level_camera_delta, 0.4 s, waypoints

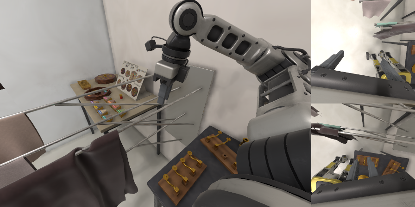R 25 189 329, -18 98 9, 46 0 89, 24. L -420 162 -73, -7 99 15, 92 0 40, 110. Base. Head -42 33. Camera 560, 0 54 84, 100 0 0

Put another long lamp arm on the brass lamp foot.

R499500501 L499500501500500500500 B500500466
